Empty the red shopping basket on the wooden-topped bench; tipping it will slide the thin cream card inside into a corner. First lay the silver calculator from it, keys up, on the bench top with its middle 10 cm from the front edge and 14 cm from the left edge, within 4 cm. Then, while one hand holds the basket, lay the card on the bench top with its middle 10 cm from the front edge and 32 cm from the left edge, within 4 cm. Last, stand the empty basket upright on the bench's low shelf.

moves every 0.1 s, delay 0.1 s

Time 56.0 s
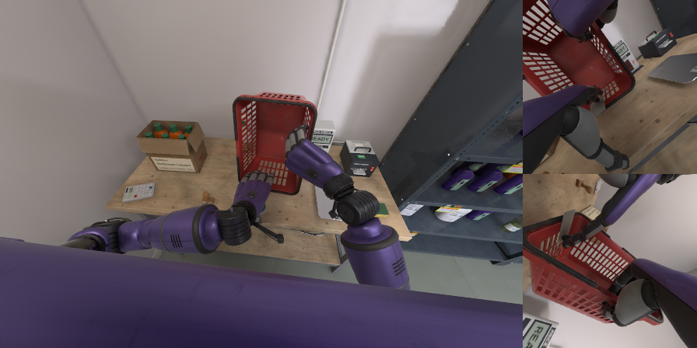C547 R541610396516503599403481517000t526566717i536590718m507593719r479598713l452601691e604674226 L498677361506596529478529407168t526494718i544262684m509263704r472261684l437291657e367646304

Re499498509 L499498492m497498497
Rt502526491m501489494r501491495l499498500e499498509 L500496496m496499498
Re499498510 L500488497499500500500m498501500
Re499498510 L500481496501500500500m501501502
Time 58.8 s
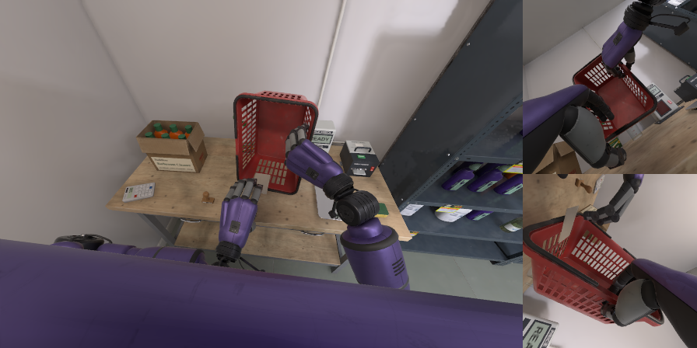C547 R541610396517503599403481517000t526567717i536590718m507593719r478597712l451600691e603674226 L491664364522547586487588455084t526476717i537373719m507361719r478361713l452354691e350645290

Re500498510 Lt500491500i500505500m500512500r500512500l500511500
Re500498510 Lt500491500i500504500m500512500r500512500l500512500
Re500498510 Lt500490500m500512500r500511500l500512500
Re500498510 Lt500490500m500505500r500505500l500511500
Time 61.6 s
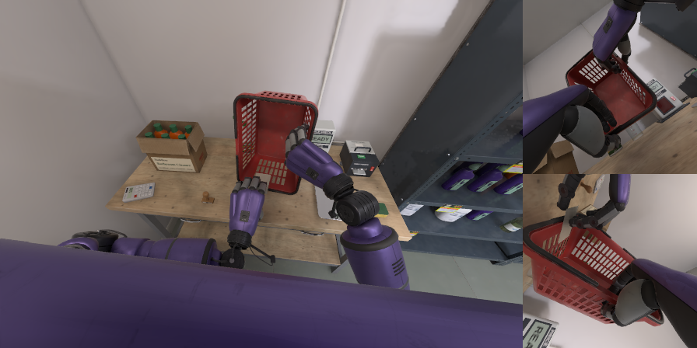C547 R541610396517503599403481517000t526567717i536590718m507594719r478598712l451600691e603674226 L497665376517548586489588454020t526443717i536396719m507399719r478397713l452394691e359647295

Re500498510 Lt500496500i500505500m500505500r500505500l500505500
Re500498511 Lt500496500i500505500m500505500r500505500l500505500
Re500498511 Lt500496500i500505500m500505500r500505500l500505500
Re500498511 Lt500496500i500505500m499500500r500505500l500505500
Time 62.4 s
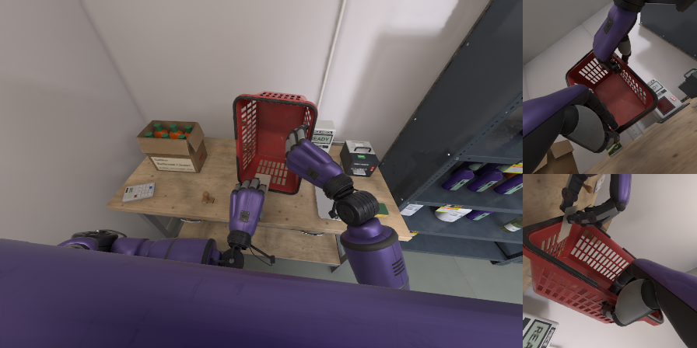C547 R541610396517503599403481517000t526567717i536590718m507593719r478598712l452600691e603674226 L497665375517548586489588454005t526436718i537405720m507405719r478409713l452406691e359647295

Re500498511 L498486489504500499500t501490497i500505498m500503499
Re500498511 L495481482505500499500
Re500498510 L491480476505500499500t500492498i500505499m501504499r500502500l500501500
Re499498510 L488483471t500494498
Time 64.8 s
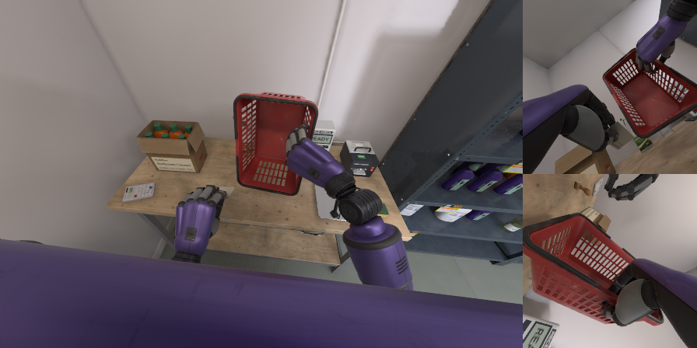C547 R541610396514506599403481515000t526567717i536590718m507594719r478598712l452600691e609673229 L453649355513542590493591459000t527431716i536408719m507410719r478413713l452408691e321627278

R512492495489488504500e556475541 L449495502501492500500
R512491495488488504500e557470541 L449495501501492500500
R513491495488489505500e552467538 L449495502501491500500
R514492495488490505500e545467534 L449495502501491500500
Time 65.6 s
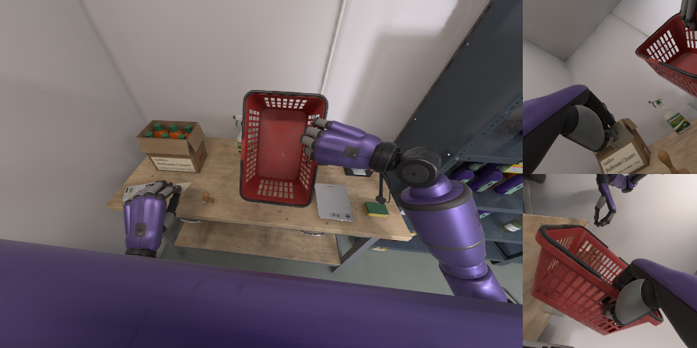C547 R551608390479545587403476490000t527568717i536593719m507593719r478597711l452602691e656647254 L403644358497542591502591459000t527431716i536408719m507410719r478413713l452408691e296594264

R521498490485495509500t499523491i500494498r500498500e512483512 L461513510499484501500
R520498489485495509500e509485512 L475522514498482501500
R521500489485495508500e507487512 L487530517498480500500e530554519
R522503490485496508500e505490511 L493536518497480500500e537564509
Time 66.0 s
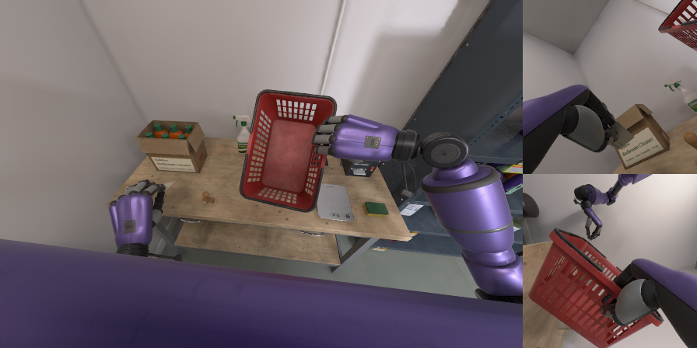C547 R559610385468562571407466488000t527568717i537593719m507592719r478596712l452601691e664640257 L387652363479544587512590458000t527431716i536408719m507410719r478413713l452408691e301602266

R522507489485498508500e504492508 L496542516497484501500e537564494
R522510487484499508500e503494505 L498546511498490501500t501494499r501502499e533557482
R521514486484500507500e502496503 L500544507500495500500e527544483
R522518486483501507500e502497502 L502537504500498500500e522528493
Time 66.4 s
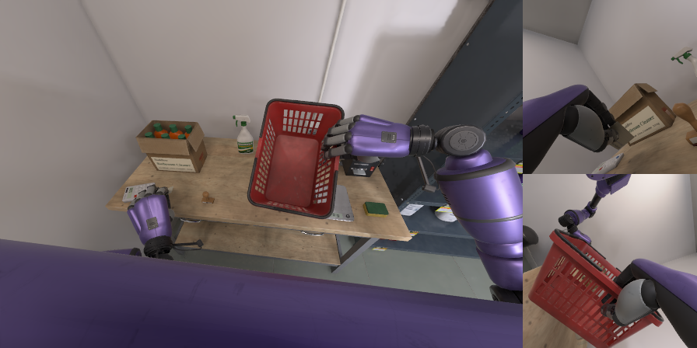C547 R567615379459575552411456492000t527568717i537593719m507592719r478596711l452601691e669636255 L384671370462547580520588458000t527431717i536407719m507410719r478413712l452408691e313625259

R523521487483501507500e500497502 L503528503
R523521487483500507500e501497503 L502518502t500493498i500507498m500503499
R522521486483500506500e500497505 L501513501
R522520487484501506500e499497506 L501511500
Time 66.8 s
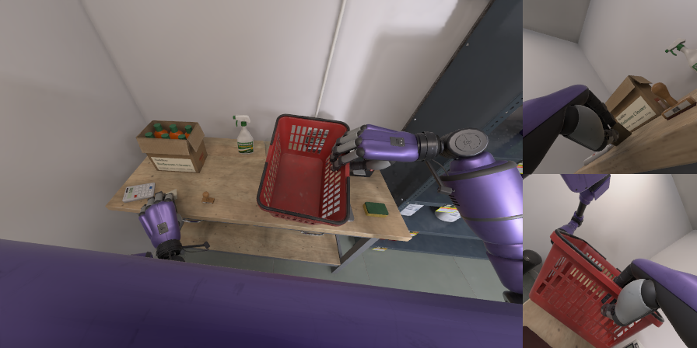C547 R577626373453583531414450504000t526568717i537593719m507592719r478595711l452600691e672635251 L385682372461545580520589459000t527431717i537408719m507410719r479414712l452408691e317630259

R519518488485501505500e499498507 L500508500
R516514490488501505500e497499509
R510508493492501504500e496499511
R505502495e494500513 L500499499499500499500
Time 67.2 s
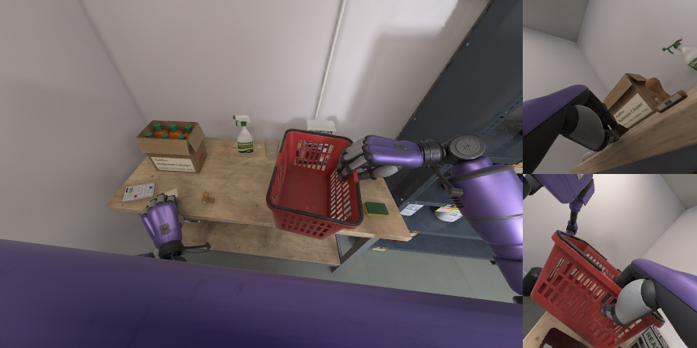C547 R584634368449585515416447514000t526568717i537594719m507591719r478595711l452599690e674634249 L385685372461546580520589459000t527432717i537408719m507410719r479414712l452408691e317631259

Re494501514
Rt500525491i499492497 Lt501491497i499506498r500499500
R500497498499500502500
R501497498499500503500
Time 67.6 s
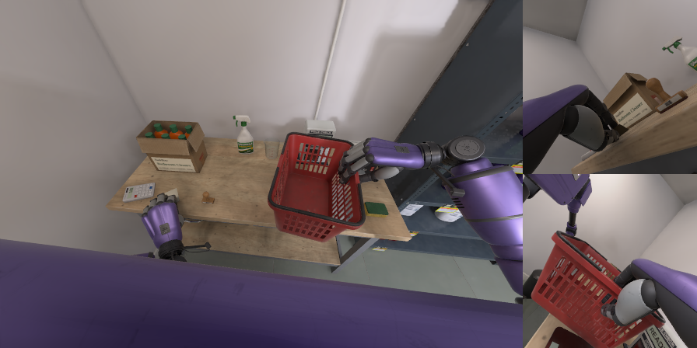C547 R585635367450586514416448516000t526568717i537594719m507591719r478595711l452599690e674634248 L385685372461547579521588458000t527432717i537408719m507410719r479413712l452408691e317631259

hold
R502497491501500503500 L499498500497500499500t500496499i500503499m500502499
R503498479502499503500 L498495502492500496500t500499500i501500500m500501500
R506498465503498502500 L497493503488500494500t500501500i500498500m500498500r500498500l500498500
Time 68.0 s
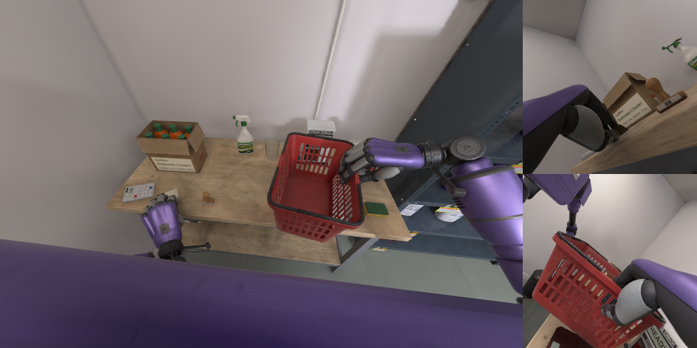C547 R585635365451586513415449515000t526568717i537594719m507591718r478595711l452598690e675633245 L385685372462550578522586455000t527433717i537408719m507409719r479413712l452408691e316629259

R508498453504497502500 L497492503487501494500t500502500i500497500m500497500r500497500l500497500
R509499448504496502500 L497492504487501494500t500503500i499496500m500496500r500495500l500495500
R509501447503495502500e502503468 L497494504488500494500t500507499i500491499m500486501r500488500l500491500
R510502448502495502500e494508472 L497495505489500494500t500516500i500484501m501486500r500486500l500486500
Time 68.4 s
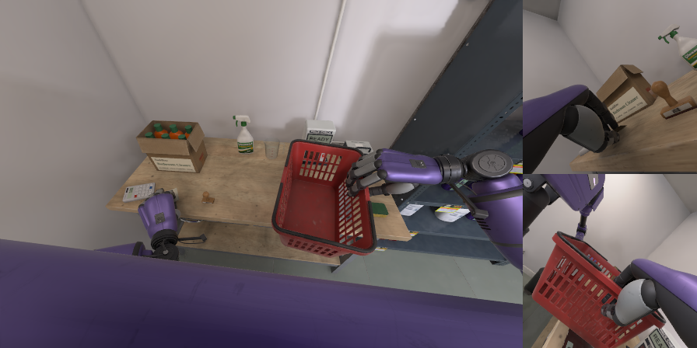C547 R588635349452586519414450510000t526568717i537594719m507591718r478595711l452598690e679633229 L384684374467566567529575440004t527436718i537405719m507406719r479409712l452405691e310622260

R510503449501495502500e492509473 L497495505489500494500t500511500i500487500m500487499r500488500
R509503449501495503500e494504475 L497495504489500495500t500506501r500489501l500488500
R509504450500495502500e496501475 L497497504489501495500i500499500
R509505451499495502500e495500476 L497497504490501495500t499503501
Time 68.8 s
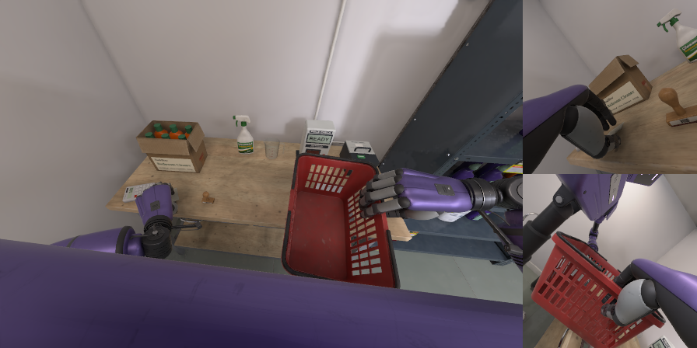C547 R593636324452584524413450502000t526568717i537594719m507591718r478595711l452599690e677635199 L383683376475582552536557427030t527446717i536390719m507390719r479391712l452388691e305611264

R509507451499495502500e492500477 L499497499493500496500
R509508451499495502500e491500477 L501498494497500499500
R510511450498495502500e491500475 L505499489t500499500
R511514449498496503500e488498474 L506499485
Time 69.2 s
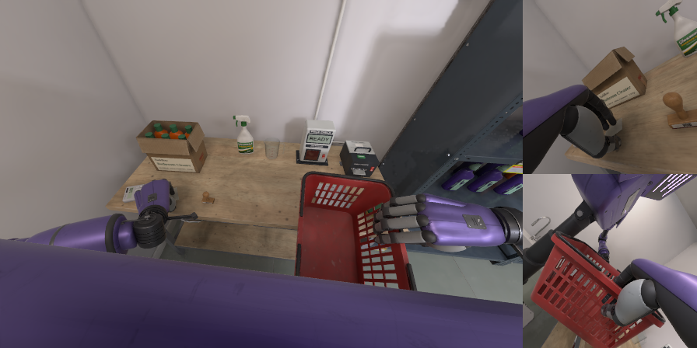C547 R598640303452584526413451497000t526568717i537594719m507591718r478595711l452599690e668636176 L383683375479588543538548421032t526448718i537390720m507389719r479389713l452385691e303608264

R512519451496497503500e486498473 L507498482502500501500
R512524454495498503500e486497476 L509495479504500501500t500499500
R513531459493499503500e490496480 L513492473507500503500
R513536464491501503500e492496485 L515488467510500505500
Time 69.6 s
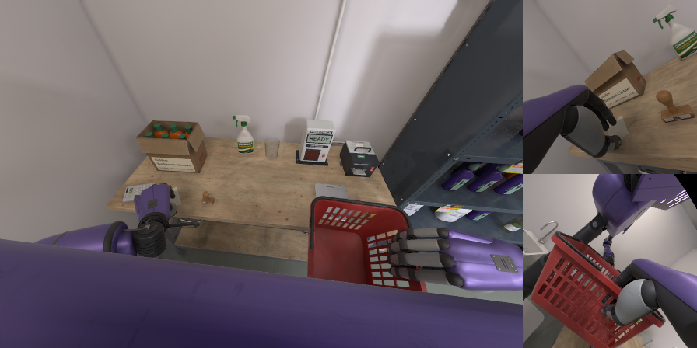C547 R604650283451583526413450497000t526568717i537594719m507591718r478595711l452599690e655635155 L387681368478585548538553424031t526447718i537390720m507389719r479389713l452385691e305613261

R513541470490503503500t501524491m500491495l499497499e493497490 L517487464511500506500
R513544475490504504500e495498494 L516488465511499506500
R511548479490505504500e494502498 L513492473509499505500e519531484
R510549482491506503500e493505500 L509496483505500503500e515525480
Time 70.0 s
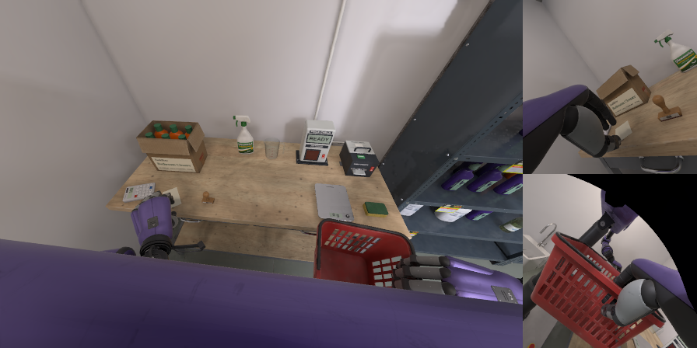C547 R609666272451585521415448507000t526567717i537594719m507591718r478595711l451598690e648633146 L393675355472575560533566433031t526446718i537390720m507389719r479389713l452385691e309621257

R508549483493506503500e491506500 L503499491502500501500e509514489
R507548484494507502500e488508500
R506548483496507502500e485508498
R505548482497507502500e482509498 L500500499
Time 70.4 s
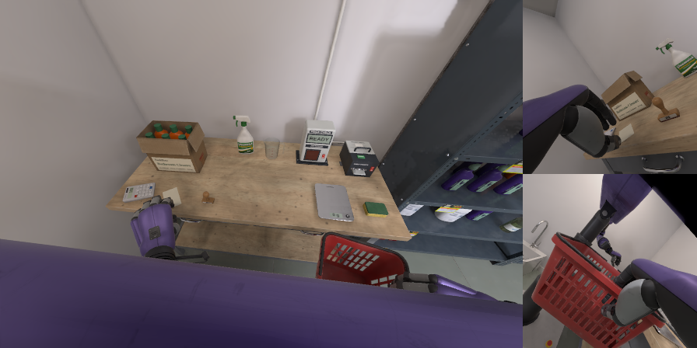C547 R613692264450585517418447523000t526567717i537594719m507591718r478595711l451598690e637635139 L396674351469570564531571437031t526446718i537390720m507389719r479389713l452385691e312627250

R502548481498507501500e480510498
R501548481499507501500e479510498
R500548481500508501500e477510498
R498547481500508501500e476510499
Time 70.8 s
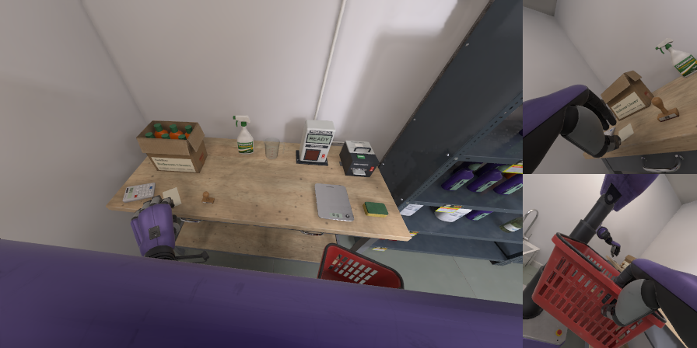C547 R615715256452585521422447533000t525567717i537594719m507591718r478595711l451598690e624637135 L396674351470571564531571436031t526446718i537390720m507389719r479389713l452385691e312627250

R496548481500507500500e476511501
R495548483501507500500
R494548486501508500500
R493549489500509500500
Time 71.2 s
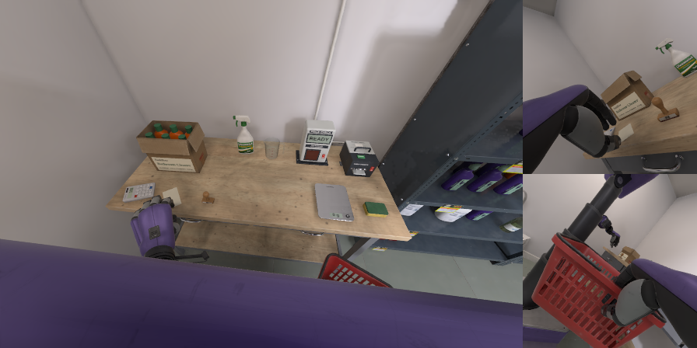C547 R613738249455585529426447542000t525567717i537594719m507591718r478595711l451598690e612642135 L396674351470571564531571436031t526446718i537390720m507389719r479389713l452385691e312627250

R491549493500509500500e490507506
R490548498500510500500t502525492i499491497m501492496e501504505
R490547504500510500500e501507509
R489546511500510501500e499512516
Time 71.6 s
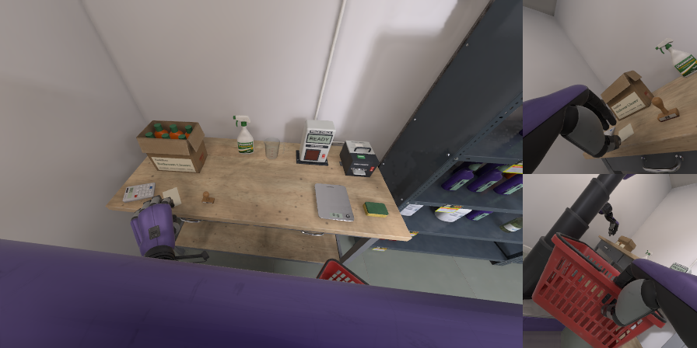C547 R609761248461585535433448553000t525567717i536594719m507591718r478595711l451598690e607645137 L396673351470571564531571436031t526446718i537390720m507389719r479389713l452385691e312627250

R487542521500511501500e503513519
R487537529500511501500e504513520
R488531535500510501500t504527490i499486495m501494497l501500501e503514522
R488525540501510501500e504513523
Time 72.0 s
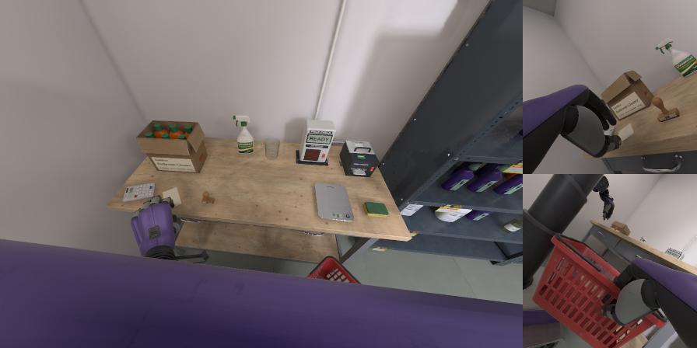C547 R603781259468586540443448564000t525567717i536594719m507591718r478595711l451598690e607652146 L396674351470571564531571436031t526446718i537390720m507389719r479389713l452385691e312627250

R488519544501510501500e499515525
R488514546501509501500e488518527
R489509549502508501500e482519530
R489507551503508501500e481518531
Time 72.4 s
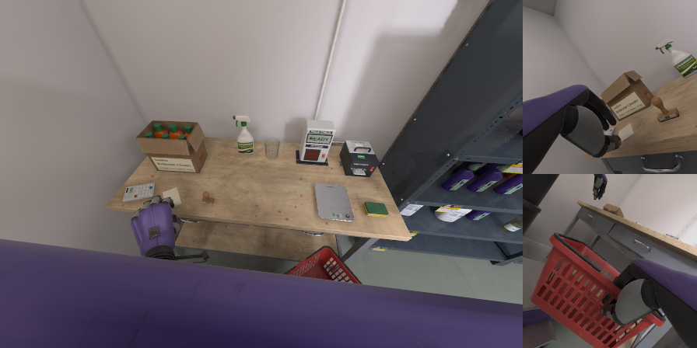C547 R598792279474586543453450573000t526567717i536593719m508591719r478595711l452599691e603659157 L396674351470571564531571436031t526446718i537390720m507389719r479389713l452385691e312627250

R489505552503508501500e481517532
R489504552503508501500e480516534
R489502552503508501500e480515535
R489501552503508501500e481515536
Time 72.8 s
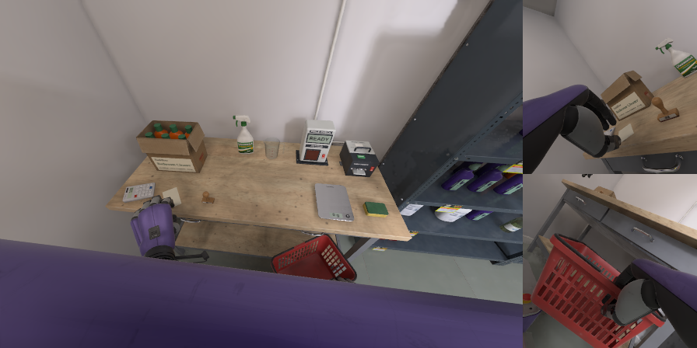C547 R594796302480587545462450578000t526567717i536593719m508591719r478595711l452599691e595666169 L396674351470571564531571436031t526446718i537390720m507389719r479389713l452385691e312627250

R490501552503508501500e481514539
R491502552503508500500e480514542
R490502552503508500500e479513545
R490502552503508501500e479511548
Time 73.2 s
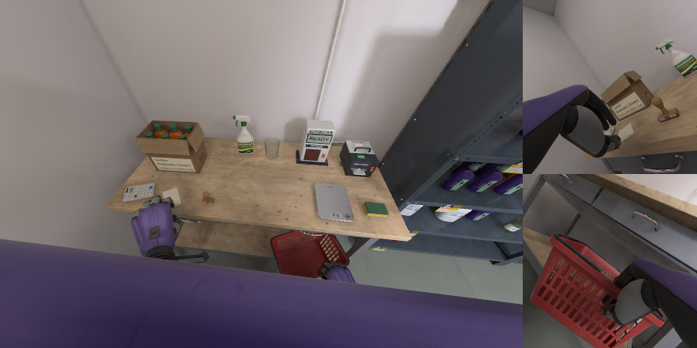C547 R589800325486587547471451582000t526567717i536593719m508591719r478595711l452599691e587671184 L396674351470571564531571436031t526446718i537390720m507389719r479389713l452385691e312627250

R490500553503508501500e487510548
R490500553503508501500e493508548
R491502551503507500500e496507551
R492505548504507500500e497505555
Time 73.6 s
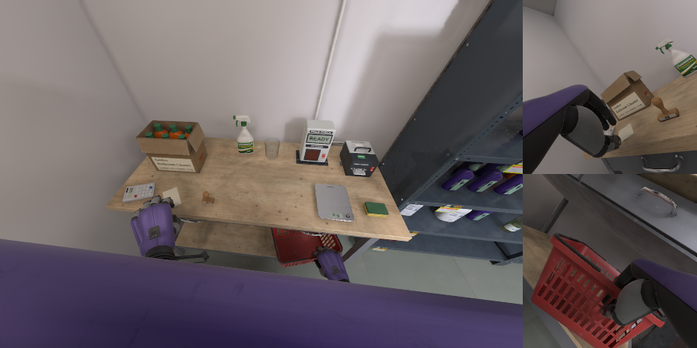C547 R585803348491587548481451585000t526567717i536593719m508591719r478595711l452599691e583675202 L396674351470571564531571436031t526446718i537390720m507389719r479389713l452385691e312627249

R494509536504505501500e498503554
R497512521503503501500e499501549
R499507508e501499534
R500498502e502499520
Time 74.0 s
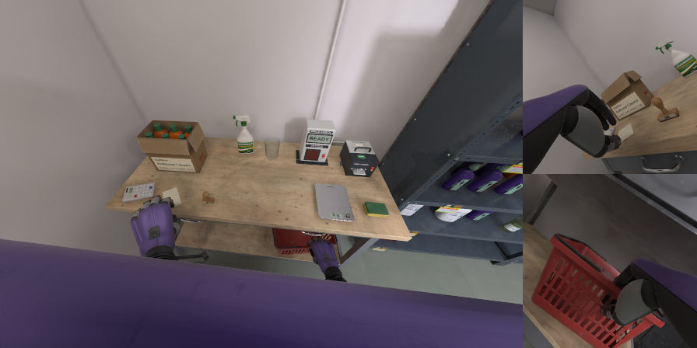C547 R582810361494587549487451586000t525567717i536593719m508591719r478595711l452599691e582675216 L396674350470571564531571436031t526446718i537390720m507389719r479389713l452385691e312627249

Re502499513
Re502500513
Re502500514
Re502500514
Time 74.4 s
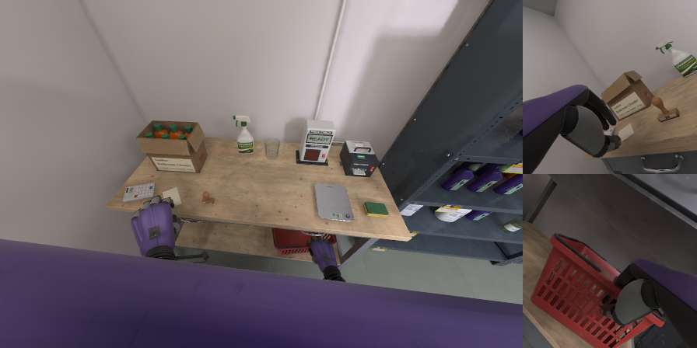C547 R582810362495587549487451586000t526567717i536593719m508591719r478595711l452599691e582675217 L396674351470571564531571436031t526446718i537390720m507389719r479389713l452385691e312627249

R501496499e502500515
R501498499e503499517
R500500499e505499519
R500501499e506499520
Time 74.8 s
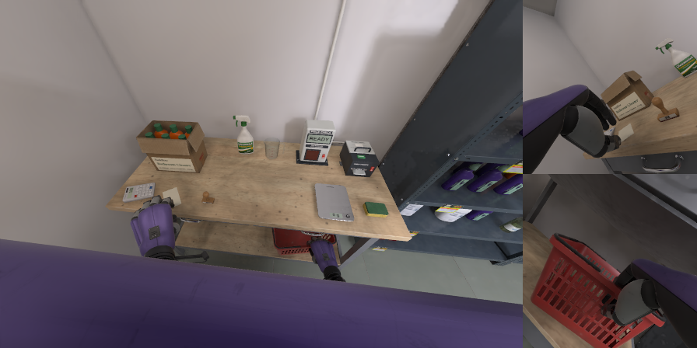C547 R582810362495587549487451586000t526567717i536593719m508591719r478595711l452599691e582675218 L396674351470571564531571436031t526446718i537390720m507389719r479389713l452385691e312627250

R501501499e506499520
R500501499e505499521
R500501499e504499521
R499501499e504499521
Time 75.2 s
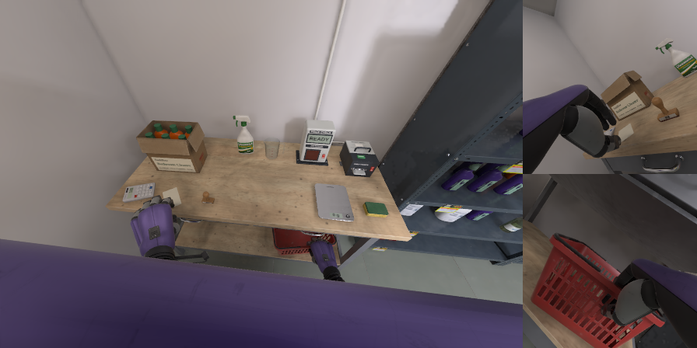C547 R583813362495587549487451586000t526567717i536593719m508591719r478595711l452599691e584675221 L396674350470571564531571436031t526446718i537390720m507389719r479389713l452385691e312627249

R500500499504500501500e505498521
R500501498504500500500e505498522
R500502498e504497524
R500501499e504497524
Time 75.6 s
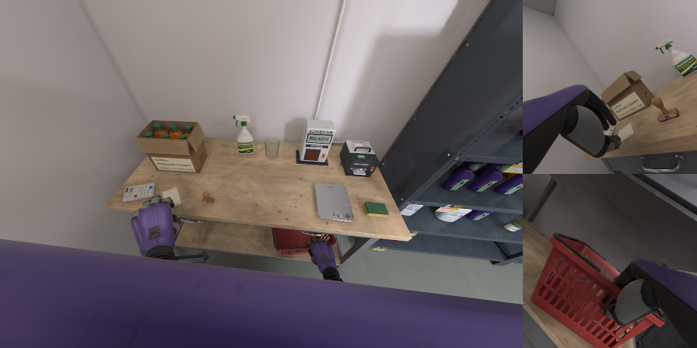C547 R582815362495586551487449585000t526567717i536593719m508591719r478595711l452599691e584675225 L396673351470571564531571436031t526446718i537390720m507389719r479389713l452385691e312627250

R500496498502500501500e502499512 L500499499
R500496497e500499510
Re501499514
hold
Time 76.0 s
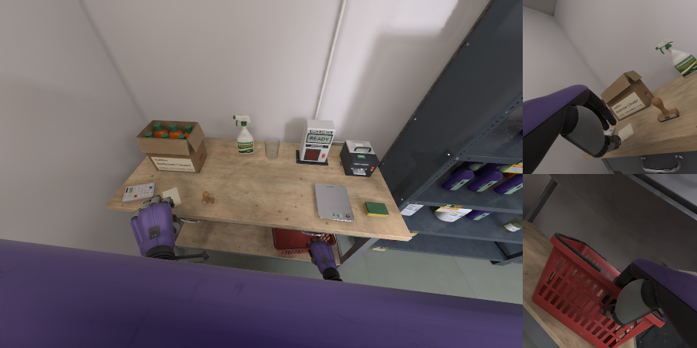C547 R582815362495586550487449585000t526567717i536593719m508591719r478595711l452599691e584675224 L396673351470571564531571436031t526446718i537390720m507389719r479389713l452385691e312627250

hold
hold
R501498500501500498500t503522492i500490496m500495497l500498500
Rt501508498i500496499m500498499l500499500
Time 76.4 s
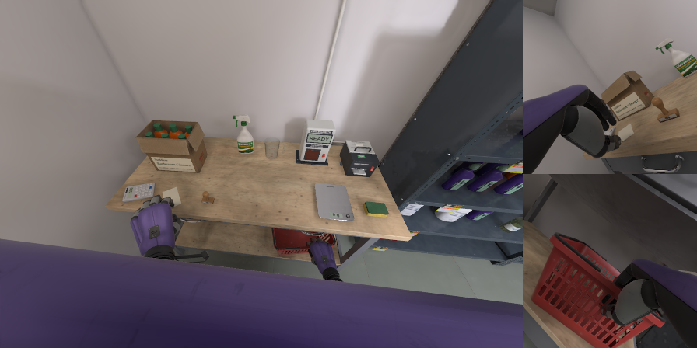C547 R582815362495586550487449585000t526567717i536593719m508592719r478595711l452599691e584675224 L396673351470571564531571436031t526446718i537390720m507389719r479389713l452385691e312627250

Rt500499500i500501500m500501500r500501500l500501500
Rt500498500i499502500m500502500r500502500l500503500
Rt500497500i500503500m500503500r500504500l500503500
Rt500496500i500504500m500504500r500505500l500505500
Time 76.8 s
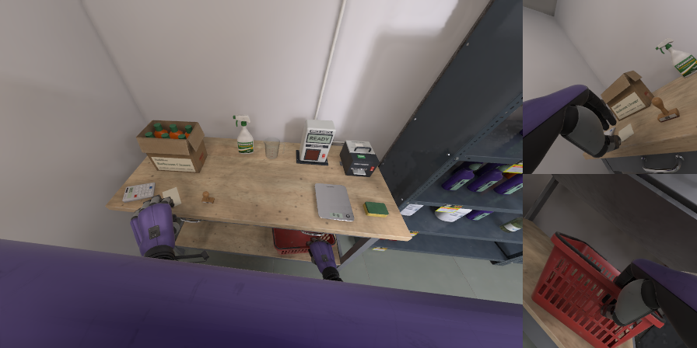C547 R582815363496586551486449585003t526565718i536596719m507594719r478596711l452601692e584675224 L396673351470571564531571436031t526446718i537390720m507389719r479389713l452385691e312627250

Rt500489500i500511500m500513500r500512501l500511500
Rt500482500i500516500m500520500r500519501l499516500
Rt500481500i500521500m500515499l501513500
Rm500515500r500513501l500514499
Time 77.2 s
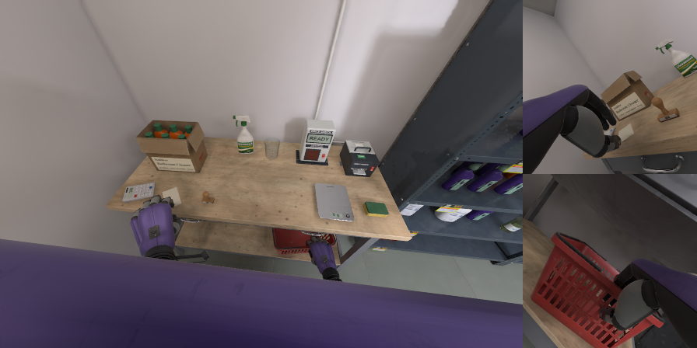C547 R583815362496586551486449585034t526550718i536610719m507611719r478613712l451616692e583675224 L396673351470571564531571436031t526446718i537390720m507389719r479389713l452385691e312627250

Ri500509500r500507501
hold
Rr500502500
hold
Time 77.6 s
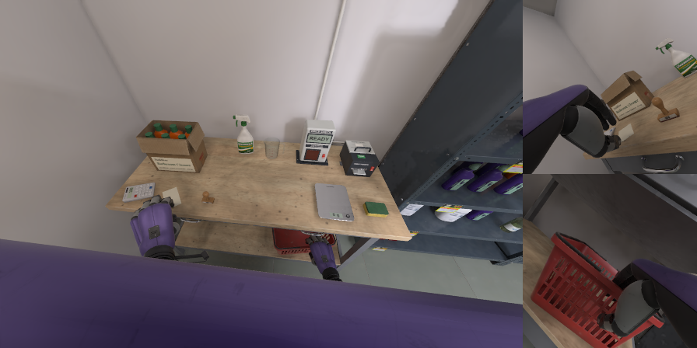C547 R583815362496586551486449585054t526541718i536622719m507622719r478623713l452626691e583675224 L396673351470571564531571436031t526446718i537390720m507389719r479389713l452385691e312627250

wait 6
R500498499
R500489498
R500478497
R501466494
R501459492
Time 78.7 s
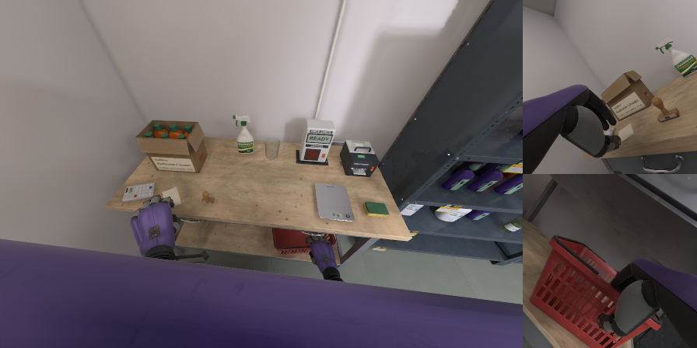C547 R583808362496587550486450586054t526541718i536622719m507622719r478623713l452626691e584675212 L396673351469571564531571436031t526446718i537390720m507389719r479389713l452385691e312627250

R502458483
R503463474
R503473463503499500500
R503483457
